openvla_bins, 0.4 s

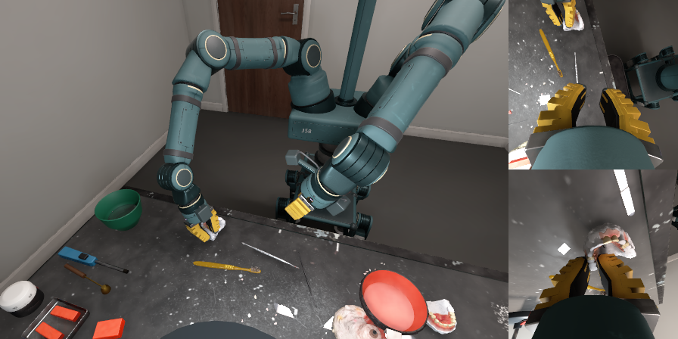R -130 177 717, 34 81 47, 66 -56 50, 9. L 103 79 568, -35 48 80, 65 -49 58, 23. Camera 618, -2 -77 -64

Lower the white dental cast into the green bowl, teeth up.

126 123 124 127 128 129 10 128 128 128 128 128 128 61
